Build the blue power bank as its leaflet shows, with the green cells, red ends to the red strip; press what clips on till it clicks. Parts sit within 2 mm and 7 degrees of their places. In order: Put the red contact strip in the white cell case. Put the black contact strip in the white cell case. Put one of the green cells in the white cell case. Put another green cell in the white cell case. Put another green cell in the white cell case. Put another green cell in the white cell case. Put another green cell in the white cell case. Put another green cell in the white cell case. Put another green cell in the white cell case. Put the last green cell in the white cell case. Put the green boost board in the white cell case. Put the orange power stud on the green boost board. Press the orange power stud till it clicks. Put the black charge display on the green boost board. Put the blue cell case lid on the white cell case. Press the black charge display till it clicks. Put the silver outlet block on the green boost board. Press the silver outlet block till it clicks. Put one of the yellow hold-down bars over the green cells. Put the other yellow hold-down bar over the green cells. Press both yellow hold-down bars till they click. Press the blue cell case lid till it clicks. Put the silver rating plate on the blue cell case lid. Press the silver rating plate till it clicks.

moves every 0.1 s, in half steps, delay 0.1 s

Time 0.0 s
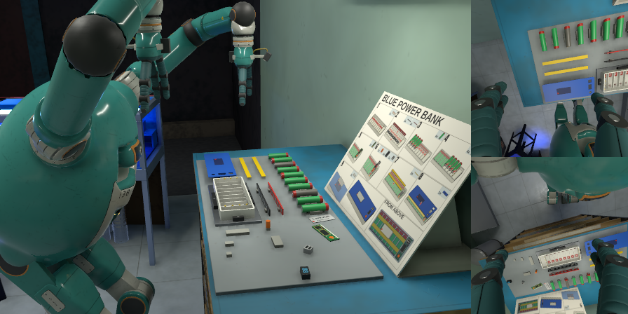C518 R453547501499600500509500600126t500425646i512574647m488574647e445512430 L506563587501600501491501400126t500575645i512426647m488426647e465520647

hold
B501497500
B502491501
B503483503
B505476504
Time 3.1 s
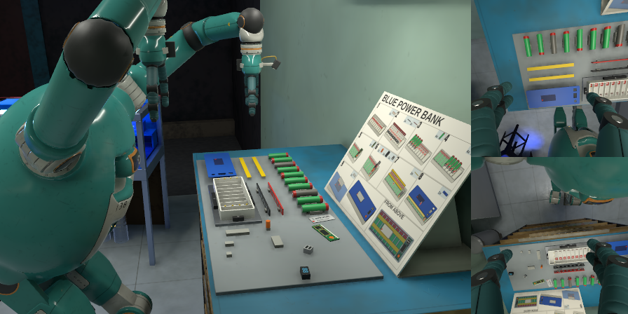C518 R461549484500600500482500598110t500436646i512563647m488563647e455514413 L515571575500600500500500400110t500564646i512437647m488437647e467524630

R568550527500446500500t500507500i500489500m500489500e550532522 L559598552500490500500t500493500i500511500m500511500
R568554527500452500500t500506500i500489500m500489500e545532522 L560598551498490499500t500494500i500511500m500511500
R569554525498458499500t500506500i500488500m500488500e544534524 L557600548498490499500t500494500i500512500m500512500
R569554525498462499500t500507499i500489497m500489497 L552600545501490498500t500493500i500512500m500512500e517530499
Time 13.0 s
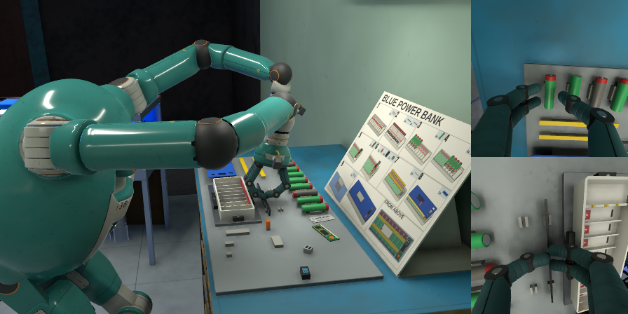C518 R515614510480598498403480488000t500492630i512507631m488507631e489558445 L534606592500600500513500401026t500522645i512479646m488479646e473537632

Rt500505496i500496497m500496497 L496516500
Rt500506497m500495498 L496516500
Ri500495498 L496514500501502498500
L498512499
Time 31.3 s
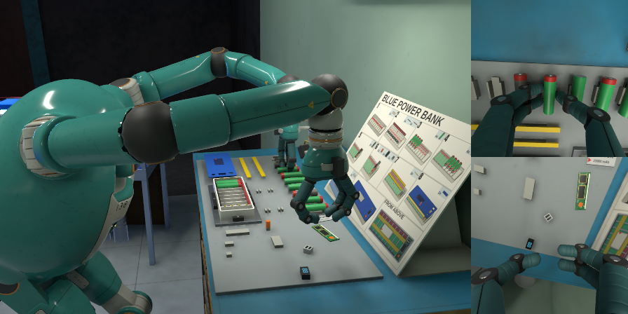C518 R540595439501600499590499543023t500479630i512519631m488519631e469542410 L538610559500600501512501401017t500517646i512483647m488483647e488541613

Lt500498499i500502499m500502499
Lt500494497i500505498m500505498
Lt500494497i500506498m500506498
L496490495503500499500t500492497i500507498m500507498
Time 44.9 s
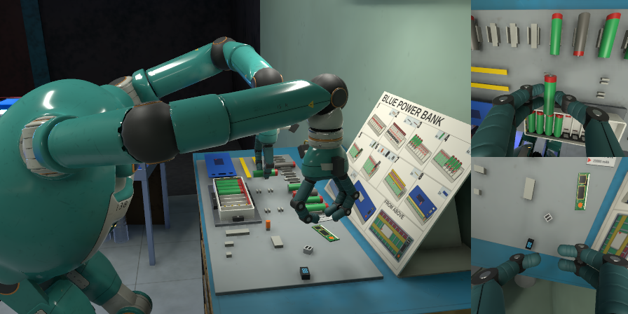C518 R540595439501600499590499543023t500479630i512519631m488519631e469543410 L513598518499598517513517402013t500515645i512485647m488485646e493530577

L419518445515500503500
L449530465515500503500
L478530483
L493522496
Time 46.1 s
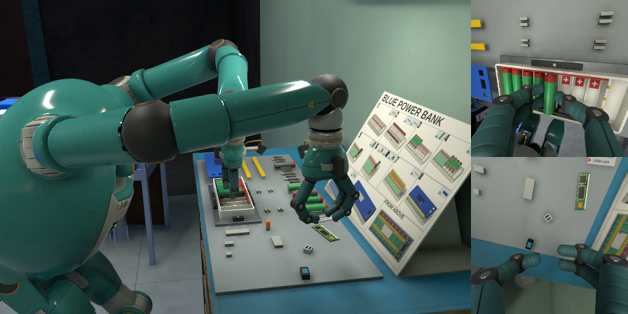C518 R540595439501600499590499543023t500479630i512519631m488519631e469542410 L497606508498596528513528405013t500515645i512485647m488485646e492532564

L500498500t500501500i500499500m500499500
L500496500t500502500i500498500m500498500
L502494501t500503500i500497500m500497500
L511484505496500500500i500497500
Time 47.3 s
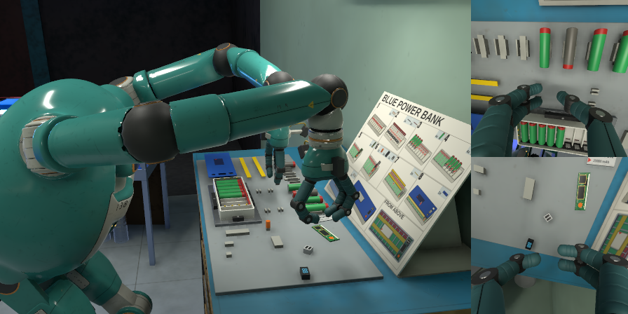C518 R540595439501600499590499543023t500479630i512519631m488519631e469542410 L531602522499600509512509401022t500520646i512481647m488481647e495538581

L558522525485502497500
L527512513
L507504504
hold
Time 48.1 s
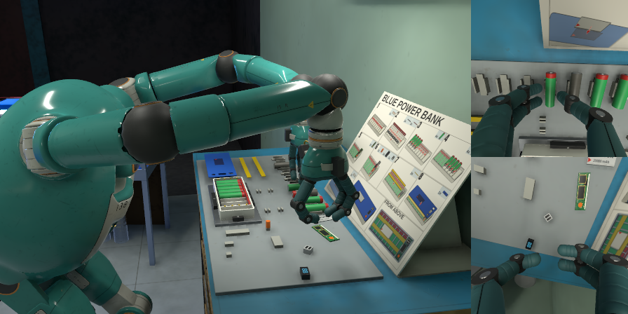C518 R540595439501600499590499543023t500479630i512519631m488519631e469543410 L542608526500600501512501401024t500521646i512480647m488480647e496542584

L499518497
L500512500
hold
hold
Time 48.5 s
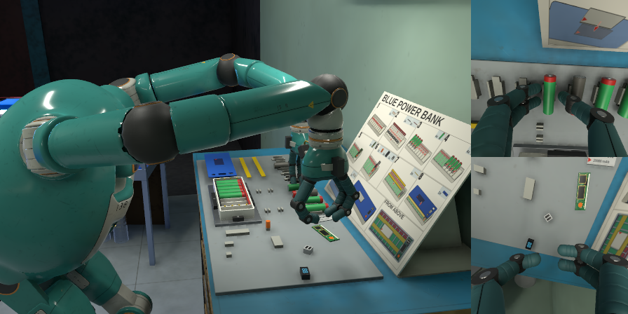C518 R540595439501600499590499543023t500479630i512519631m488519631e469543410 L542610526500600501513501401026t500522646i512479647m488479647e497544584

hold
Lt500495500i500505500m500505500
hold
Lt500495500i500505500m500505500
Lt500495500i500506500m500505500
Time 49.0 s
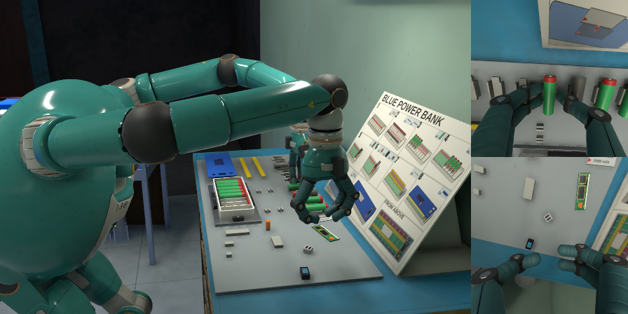C518 R540595439501600499590499543023t500479630i512519631m488519631e469543410 L542610526500600501513501401018t500517646i512483647m488483647e497544584

Lt500495500i500501500m500501500
Lt500498499i500502499m500502499
Lt500494497i500506498m500506498
Lt500491495i500509496m500509496
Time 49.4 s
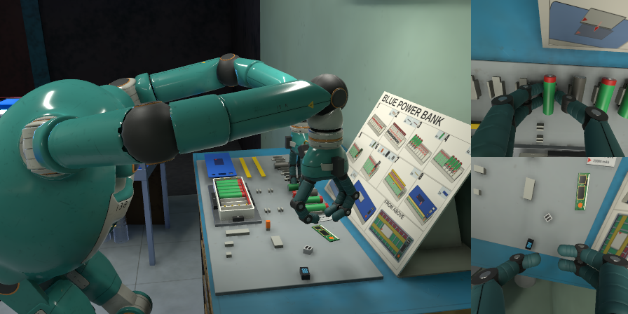C518 R540595439501600499590499543023t500479630i512519631m488519631e469543410 L542610526500600501513501401015t500516646i512484647m488484647e497544584

L492490495503500499500t500490496i500509497m500509497
L480470487507500500500t500490496i500510497m500509497
L453458473511500502500i500509497
L420458458515500503500
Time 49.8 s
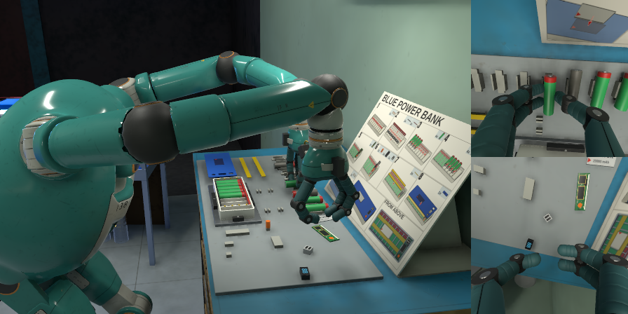C518 R540595439501600499590499543023t500479630i512519631m488519631e469543410 L537605523500600506513506401014t500515645i512485647m488485646e496540581

L399464447517500504500
L390470441515500503500
L389482440515500503500e485466445
L387494442515500503500e484472433
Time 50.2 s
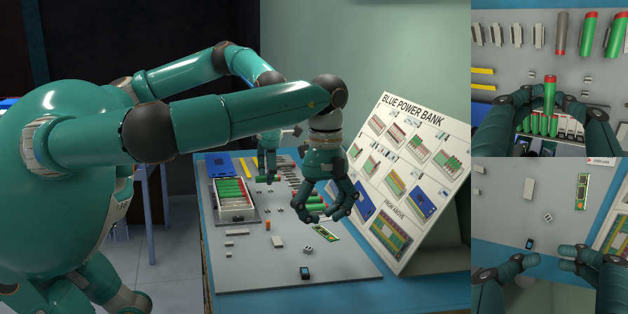C518 R540595439501600499590499543023t500479630i512519631m488519631e469542410 L514599511499599517513517402014t500515645i512485647m488485646e493532572

L404508450515500503500
L433524464515500503500
L464528479511500502500
L487526491
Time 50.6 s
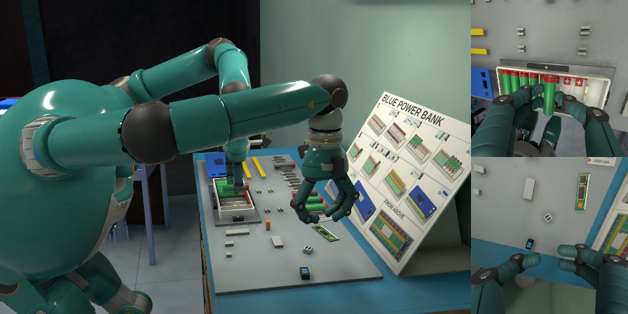C518 R540595439501600499590499543023t500479630i512519631m488519631e469543410 L498603503498596528513528405014t500515645i512485647m488485646e491531559

L498518499501500503500
L502514501
L500510500
hold
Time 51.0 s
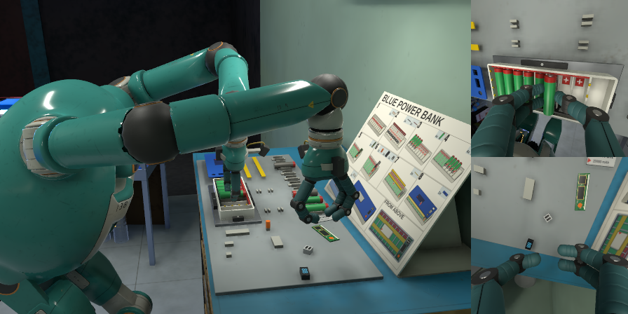C518 R540595439501600499590499543023t500479630i512519631m488519631e469543410 L498606503497596528512528405014t500515645i512485647m488485646e492533558

hold
hold
Lt500495499i500504499m500504499
L502498501t500501500i500501500m500501500
L500496500t500501500i500498500m500498500
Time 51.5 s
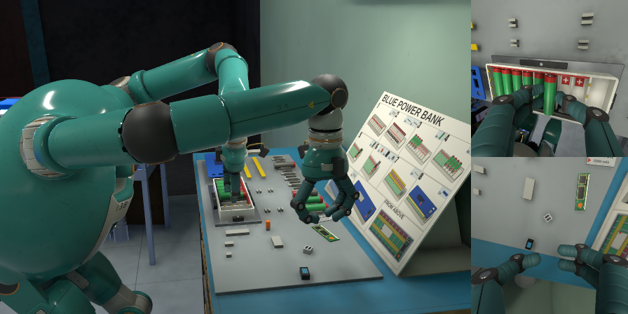C518 R540595439501600499590499543023t500479630i512519631m488519631e469543410 L498606503497596528512528405015t500516646i512485647m488485647e492533559

L503494499t500502500i500497500m500497500
L512482500496500500500t500502500i500497500m500497500
L529472502489500498500t500502500i500497500
L566476504485498497500
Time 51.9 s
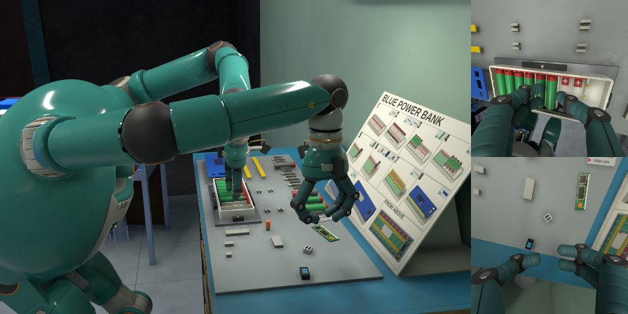C518 R540595439501600499590499543023t500479630i512519631m488519631e469543410 L501602503498597524512524404020t500519646i512482647m488482647e492532561

L599486504485498497500t500501500m500499500
L615496505485500497500
L618504505485500497500
L618510505485500497500e507532485
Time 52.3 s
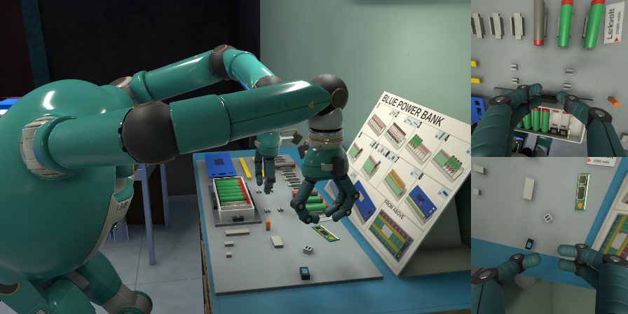C518 R540595439501600499590499543023t500479630i512519631m488519631e469543410 L524601504498599513514513402022t500520646i512481647m488481647e494537563

L611516505486500496500
L588520504486500496500
L560522503486500496500
L531514501491500496500
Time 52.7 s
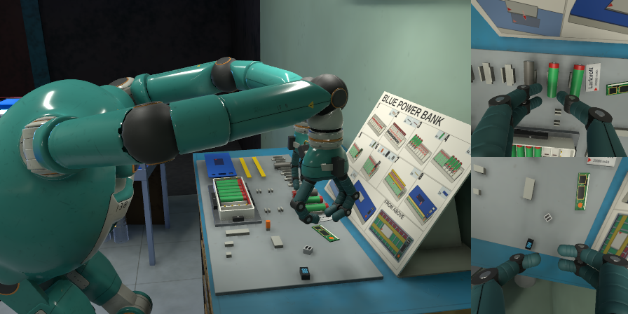C518 R540595439501600499590499543023t500479630i512519631m488519631e469543410 L543605504500600503514503401022t500520646i512481647m488481647e495545560

hold
L500500500
L500500500
L500502500t500502500i500498500m500498500
L501512498
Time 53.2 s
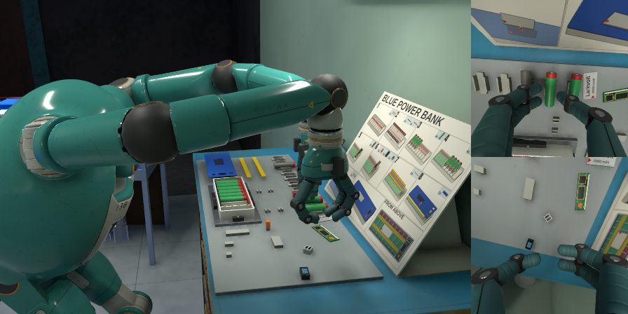C518 R540595439501600499590499543023t500479630i512519631m488519631e469543410 L545605504501600501514501401022t500520646i512481647m488481647e495545560

L499522497i500499500
L499524497
L501518498
L500510500
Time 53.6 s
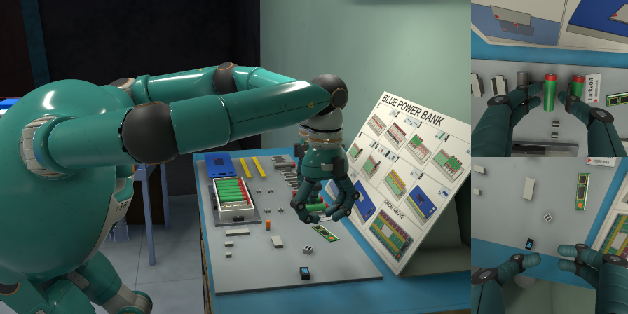C518 R540595439501600499590499543023t500479630i512519631m488519631e469543410 L545609504501600501514501401026t500522646i512479647m488479647e496548560

hold
hold
hold
Lt500494500i500506500m500506500
hold
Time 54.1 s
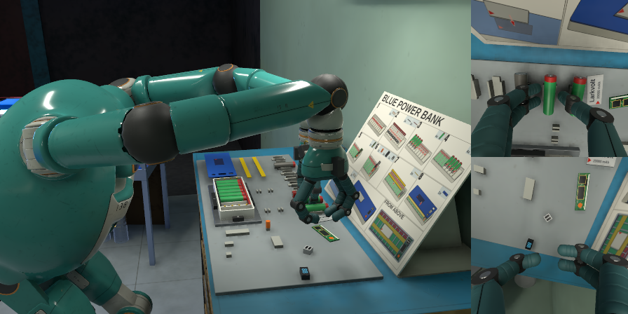C518 R540595439501600499590499543023t500479630i512519631m488519631e469543410 L545610504501600501514501401024t500521646i512480647m488480647e496548560

Li500506500
Lt500494500i500506500m500506500
Lt500497499i500503499m500503499
Lt500493497i500505498m500505498
Lt500489495i500508496m500508496
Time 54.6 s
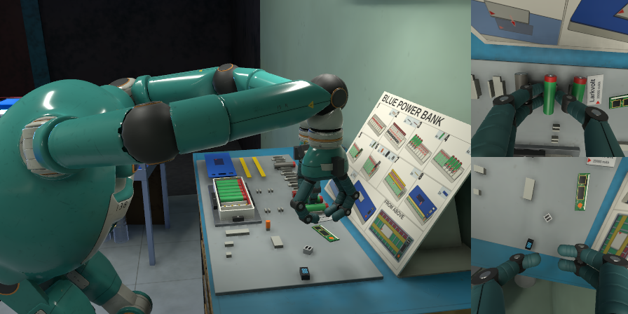C518 R540595439501600499590499543023t500479630i512519631m488519631e469543410 L545610504501600501514501401015t500516646i512484647m488484647e496548560

Lt500489495i500509496
L492490497502500501500t500489496i500510497m500509497
L477474495506500502500i500509497
L449460491509500501500
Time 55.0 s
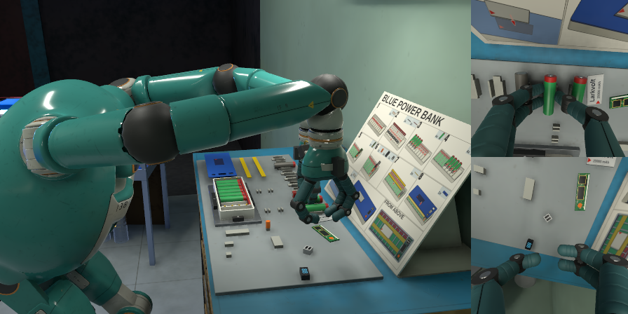C518 R540595439501600499590499543023t500479630i512519631m488519631e469543410 L543608504500600503514503401013t500515646i512485647m488485646e495546559

L415456488511500502500
L393458486511500502500
L385466483511500502500
L380478483512500503500e484456499
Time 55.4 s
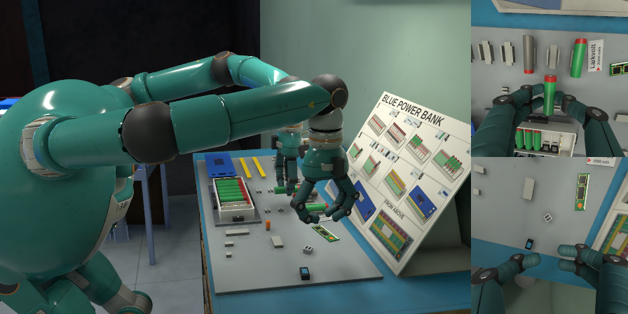C518 R540595439501600499590499543023t500479630i512519631m488519631e469543410 L525600501500600510514510401013t500515646i512485647m488485647e493536563

L380490483512500503500e484462485
L398506485512500503500
L431526489511500502500
L464534493508500503500
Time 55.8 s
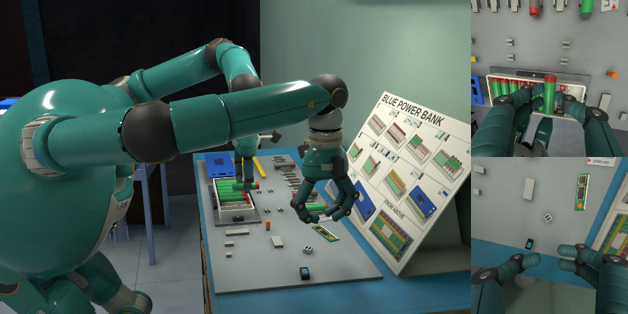C518 R540594439501600499590499543023t500479630i512519631m488519631e469542410 L501599498499598519514518403013t500515646i512485647m488485647e491531559

L488526497
L498518499
L500514500
L500510500
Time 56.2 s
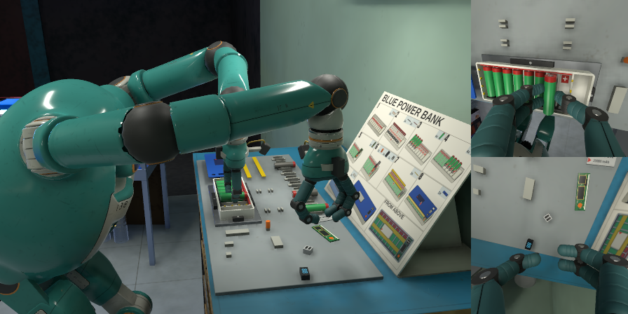C518 R540595439501600499590499543023t500479630i512519631m488519631e469542410 L499605498498598521514521403013t500515646i512485647m488485647e491533558

hold
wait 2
L500498500t500494498i500505499m500504499
Lt500501500i500501500m500501500
L500496500t500502500i500498500m500499500
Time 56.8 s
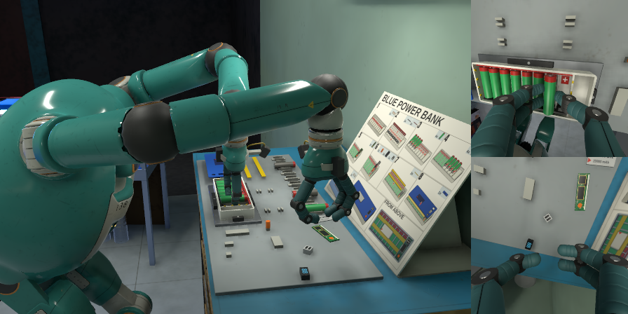C518 R540595439501600499590499543023t500479630i512519631m488519631e469542410 L499606498498598521514521403015t500516646i512485647m488485647e491533558

L503494499t500503500i500497500m500497500
L514486500494500498500t500503500i500496500m500496500
L532478499489500498500i500497500m500497500
L567480496485502497500
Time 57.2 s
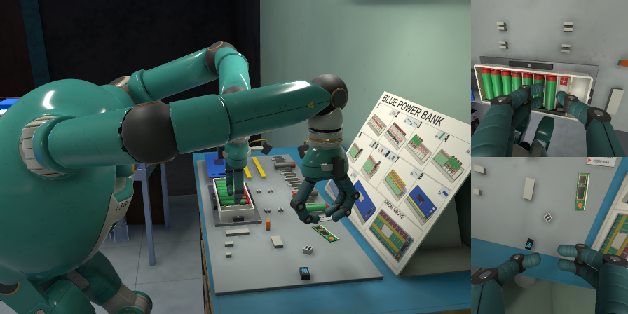C518 R540595439501600499590499543023t500479630i512519631m488519631e469542410 L502603497499599517514517402022t500520646i512481647m488481647e492533560

L601488494482500498500
L617498492482500498500
L619504493485500497500
L617508492485500497500
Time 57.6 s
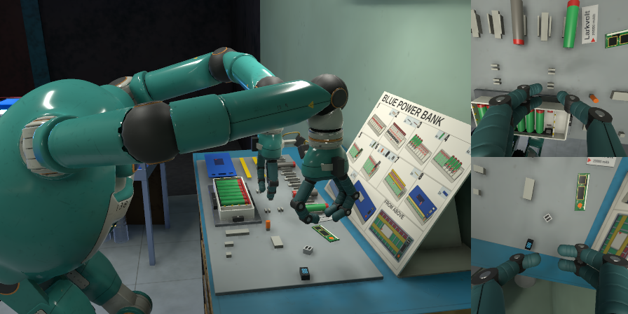C518 R540595439501600499590499543023t500479630i512519631m488519631e469542410 L525601495500600505513505401023t500520646i512481647m488481647e494539560

L612512491483500496500
L590518493482500495500
L562520497483500496500
L532514499489500498500
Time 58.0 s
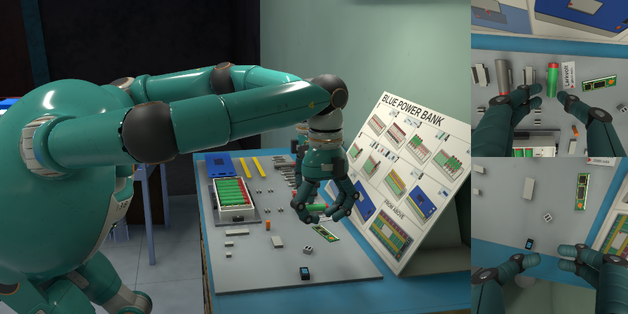C518 R540595439501600499590499543023t500479630i512519631m488519631e469542410 L545605494501600492514492401023t500520646i512481647m488481647e494548554

hold
L499500497
hold
L500502500498500499500t500502500i500498500m500498500
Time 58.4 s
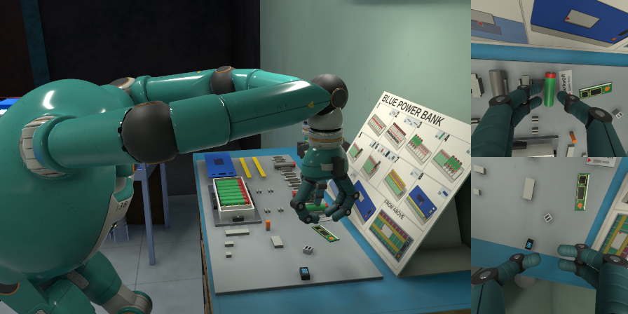C518 R540595439501600499590499543023t500479630i512519631m488519631e469542410 L546605494502600490513490401023t500520646i512481647m488481647e494549554

L500508500494502498500
L500514500489502498500
L500518500487500499500
L500516500487500499500
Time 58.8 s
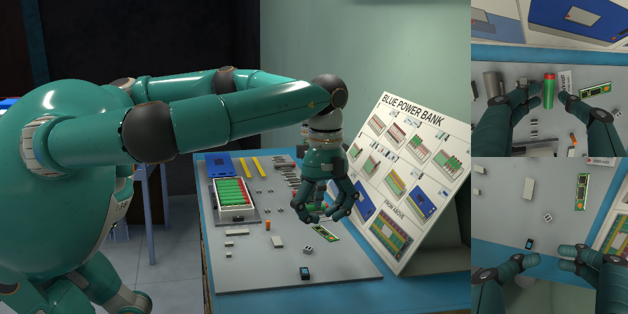C518 R540595439501600499590499543023t500479630i512519631m488519631e469542410 L546608494503599484512484402026t500522646i512479647m488479647e496550560

L500514500
L500512500
hold
hold
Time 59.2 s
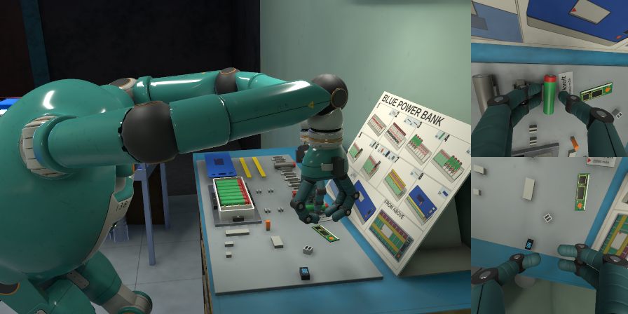C518 R540595439501600499590499543023t500479630i512519631m488519631e469542410 L546610493503598481512480403026t500522646i512479647m488479647e497551562

hold
Lt500493500i500506500m500506500
hold
Li500506500m500506500
Lt500493499i500501499m500501499
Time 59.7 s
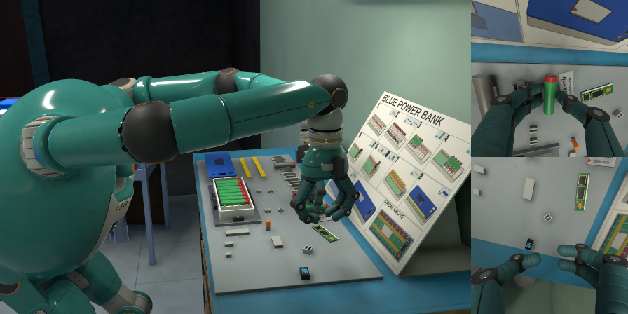C518 R540595439501600499590499543023t500479630i512519631m488519631e469542410 L546610494503598481512480403018t500517646i512482648m488482647e497551562

Lt500496499i500503499m500503499
Lt500493497i500506498m500506498
Lt500491496i500510497m500510497
Lt500489495i500511496m500511496
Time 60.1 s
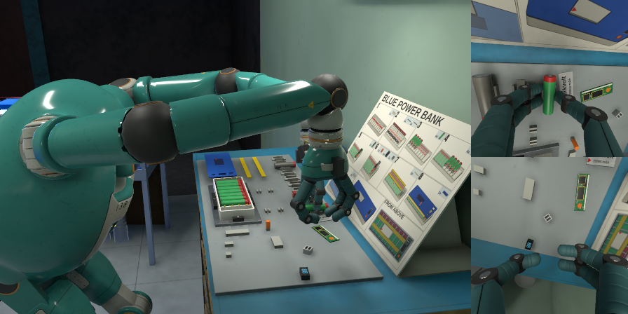C518 R540595439501600499590499543023t500479630i512519631m488519631e469542410 L546610494503598481512480403014t500515646i512483647m488483647e497551562

Lt500492496i500508497m500508497
Lt500493497i500507498m500506498
L493494500503500499500i500506498
L478478498509500501500
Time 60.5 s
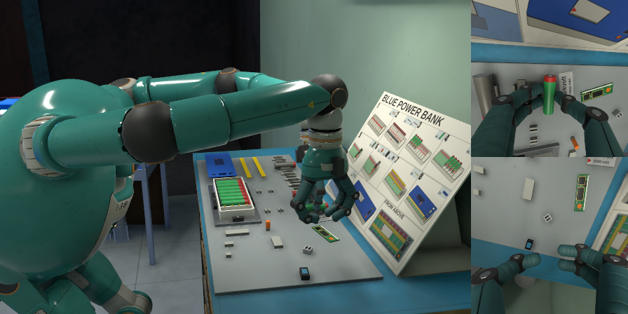C518 R540595439501600499590499543023t500479630i512519631m488519631e469542410 L545609494503598482512482402014t500515645i512484647m488484646e497550562

L450466496513500501500e492456502
L415464495515500503500t500491497i500507498m500507498
L392466497517500504500
L385472498517500504500t500489496i500508497m500508497
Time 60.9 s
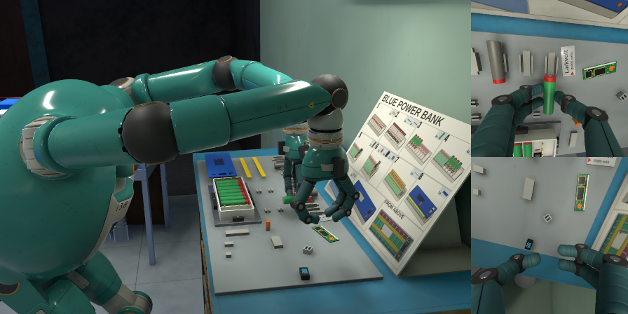C518 R540595439501600499590499543023t500479630i512519631m488519631e469543410 L529603493502600492512492401013t500515645i512484647m488484647e495540564

L383480496517500504500
L383488494517500504500
L398498496518500502500
L426510497518502502500
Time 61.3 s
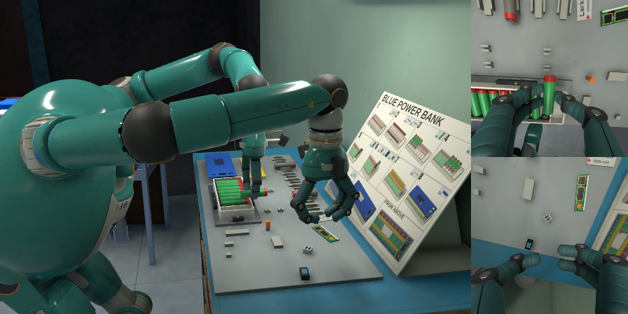C518 R540595439501600499590499543023t500479630i512519631m488519631e469543410 L505600493501600505513505401013t500514645i512485646m488485646e492532563

L456518498514500504500
L482520498
L498518499502500501500
L502514501e499500497
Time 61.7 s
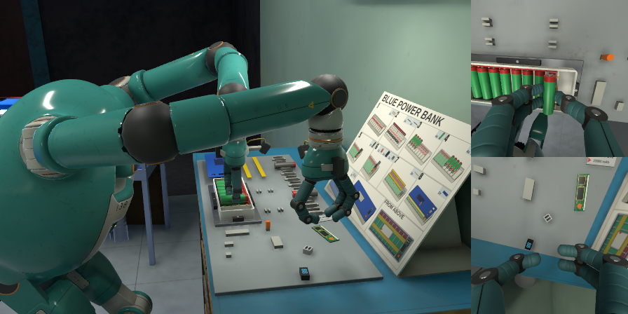C518 R540595439501600499590499543023t500479630i512519631m488519631e469543410 L499604492500599511512511401013t500514645i512485646m488485646e492533559

L500508500
hold
hold
hold
R508504522502502501500t500494500i500506500m500506500 Lt500495498i500504499m500504499
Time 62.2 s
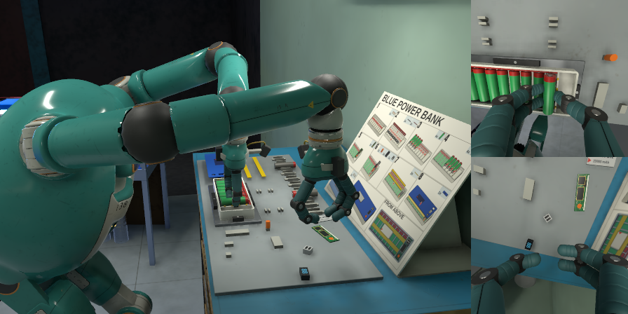C518 R540595439501600499590499543023t500479630i512519631m488519631e469542410 L499605492500599511512511401013t500514645i512485646m488485646e491533559

R516512546 L500500500t500500499i500501500m500501500
R523530565 L502498501t500502500i500498500m500498500
R526546574500502500500t500498500 L501494503t500503500i500497500m500497500
R527558577500504500500 L500482512497500501500t500503500i500496500m500496500
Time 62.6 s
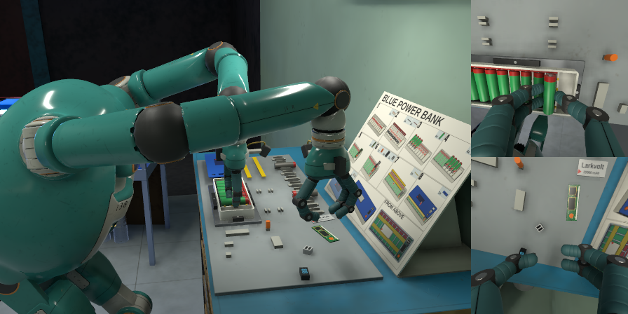C518 R544601452500600500591500542034t500474630i512525631m488525631e476546418 L499604493500599511512511401017t500517645i512483647m488483647e491533559

R526562574502504501500 L500470529496500500500t500504500i500498500m500498500
R518554557 L499466564494500498500
R512542536 L499466597494500498500
R506522516 L499468613496500500500
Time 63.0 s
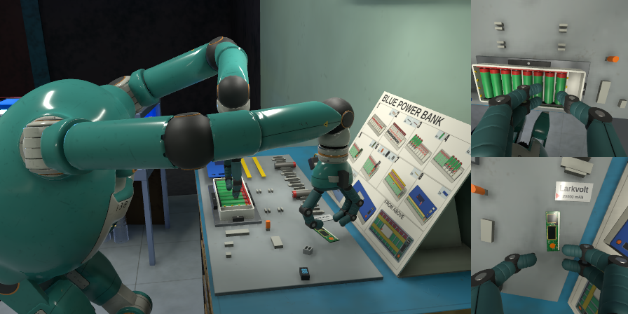C518 R548612464499600500592500540034t500474630i512525631m488525631e482552427 L499598506501600507512507401023t500520645i512481647m488481647e492528575

L498472615496500500500e482480621
L498480615494500501500e474490621
R498500499 L498486610494500501500e468498617
L498496589496500500500
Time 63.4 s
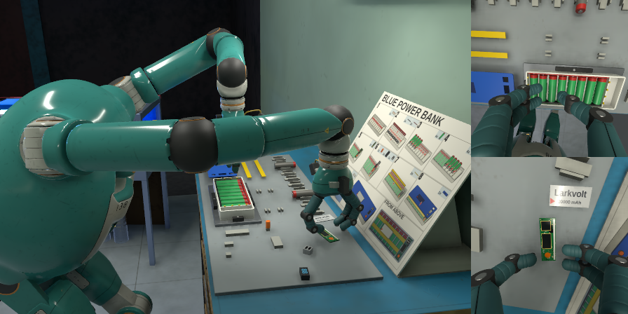C518 R548613465500600501592500540034t500474630i512525631m488525631e482553427 L499593527501600503512503401023t500520645i512481647m488481647e487525602

L498506563496500500500
L499506531
L501502510
hold
